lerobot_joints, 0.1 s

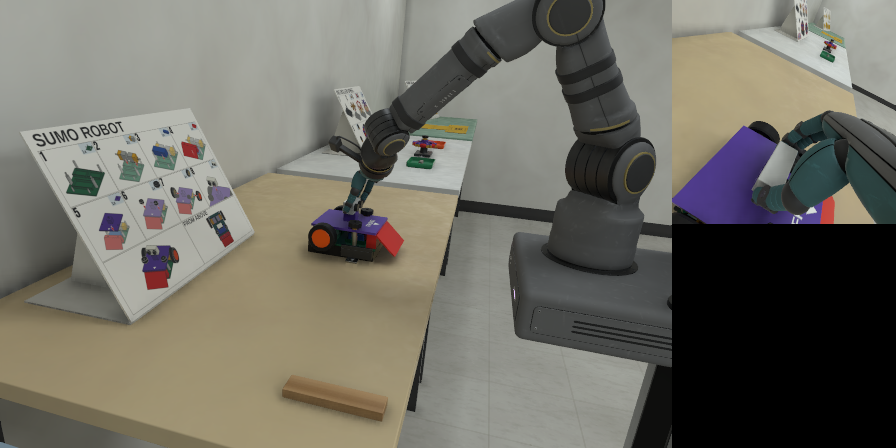R joints -40 26 -38 117 137 -37 -39, 495 -70 97, 38 -1 -92, -4 -100 0, 42, tips 15 11 104, 18 65 105, 4 65 105. Torso joints 498. Base. Camera 263 868 378, 26 -91 -32, -96 -29 5
{"j1.pos": -40.3, "j2.pos": 25.8, "j3.pos": -38.3, "j4.pos": 116.5, "j5.pos": 136.7, "j6.pos": -36.6, "j7.pos": -39.2, "grip.pos": 52, "thumb_x.pos": 14.7, "thumb_y.pos": 10.7, "thumb_z.pos": 104.1, "index_x.pos": 18.0, "index_y.pos": 64.7, "index_z.pos": 105.1, "middle_x.pos": 4.2, "middle_y.pos": 65.0, "middle_z.pos": 104.7, "t1.pos": 497.9, "forward.pos": 0.0, "left.pos": 0.0, "turn_left.pos": 0.0}

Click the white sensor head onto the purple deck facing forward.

{"j1.pos": -39.7, "j2.pos": 25.7, "j3.pos": -37.6, "j4.pos": 116.0, "j5.pos": 137.4, "j6.pos": -37.1, "j7.pos": -40.3, "grip.pos": 33, "thumb_x.pos": 15.5, "thumb_y.pos": 44.5, "thumb_z.pos": 94.4, "index_x.pos": 16.9, "index_y.pos": 41.7, "index_z.pos": 99.2, "middle_x.pos": 4.0, "middle_y.pos": 53.4, "middle_z.pos": 102.2, "t1.pos": 496.8, "forward.pos": 0.0, "left.pos": 0.0, "turn_left.pos": 0.0}
